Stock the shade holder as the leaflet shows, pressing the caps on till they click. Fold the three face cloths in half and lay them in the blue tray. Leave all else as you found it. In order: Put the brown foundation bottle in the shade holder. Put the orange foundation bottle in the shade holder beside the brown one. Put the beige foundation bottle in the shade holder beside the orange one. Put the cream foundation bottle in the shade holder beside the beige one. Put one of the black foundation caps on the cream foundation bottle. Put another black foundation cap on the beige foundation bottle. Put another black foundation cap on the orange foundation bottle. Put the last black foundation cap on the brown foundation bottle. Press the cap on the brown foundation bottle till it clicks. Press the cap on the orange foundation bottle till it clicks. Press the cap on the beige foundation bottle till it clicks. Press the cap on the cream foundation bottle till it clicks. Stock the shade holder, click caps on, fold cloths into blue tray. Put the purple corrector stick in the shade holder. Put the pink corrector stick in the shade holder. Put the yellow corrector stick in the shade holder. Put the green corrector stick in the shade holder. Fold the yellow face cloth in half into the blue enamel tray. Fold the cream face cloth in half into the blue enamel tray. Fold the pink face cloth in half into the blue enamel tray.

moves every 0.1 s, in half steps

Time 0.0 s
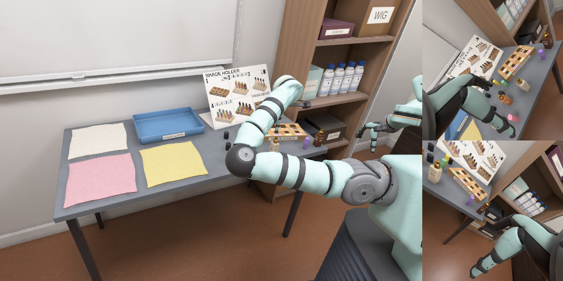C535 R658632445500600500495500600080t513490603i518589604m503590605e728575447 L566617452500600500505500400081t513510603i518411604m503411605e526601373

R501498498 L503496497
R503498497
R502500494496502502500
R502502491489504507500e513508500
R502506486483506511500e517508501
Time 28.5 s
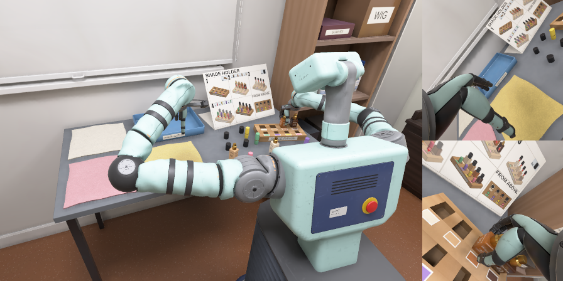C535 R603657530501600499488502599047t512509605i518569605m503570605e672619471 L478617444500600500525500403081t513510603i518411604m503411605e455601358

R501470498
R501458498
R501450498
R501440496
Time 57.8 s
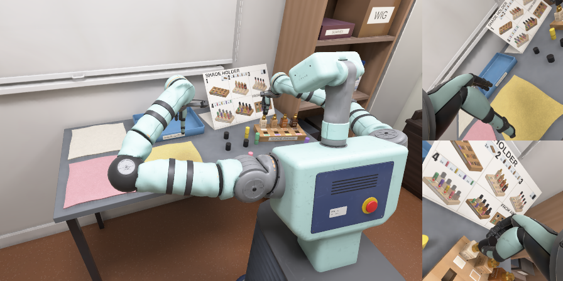C535 R575640526500600500489500599017t512524604i518552605m504555605e647611477 L478617443500600500525500403081t513510603i518411604m503411605e455601358

hold
R500500500501500496500
R496502502502500491500
R497504500
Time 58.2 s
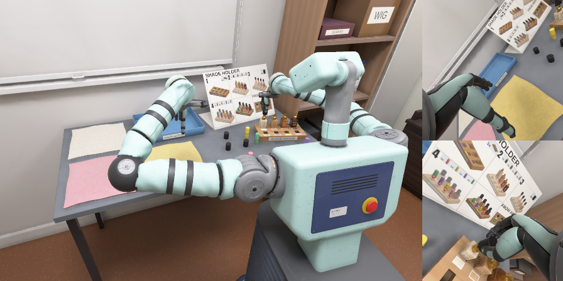C535 R575640527503600501489500599017t512524604i518552605m504555605e645611477 L478617443500600500525500403081t513510603i518411604m503411605e455601358

R501506498
R504506498
R504506498
R503508497
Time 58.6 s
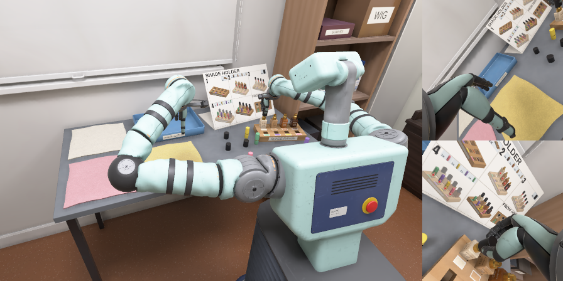C535 R575642527504600501489500599017t512524604i518552605m504555605e645612477 L478617443500600500525500403081t513510603i518411604m503411605e455601358

R501508498
R501504498
R503502497
hold
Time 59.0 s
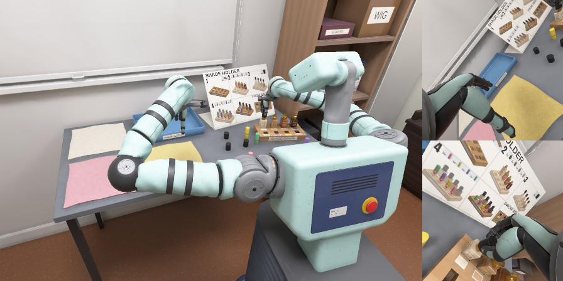C535 R575644527504600501489500599017t512524604i518552605m504555605e645613477 L478617443500600500525500403081t513510603i518411604m503411605e455601358

hold
hold
R503500500t502522492i499487495m500491496
R501502498t503523492i499486495m500490496
R501504498t503525491i498484494m500489496
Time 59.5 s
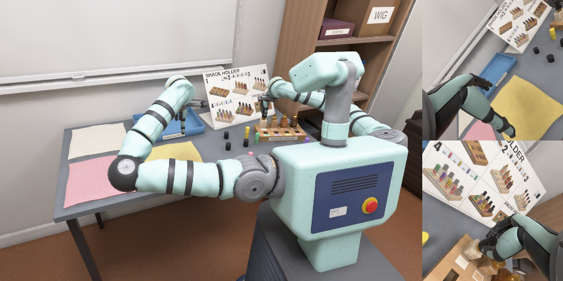C535 R575645527504600501489500599016t513524604i519552605m503555605e645613477 L478617443500600500525500403081t513510603i518411604m503411605e455601358

R503504497
R504504498
R504502498
R503502497
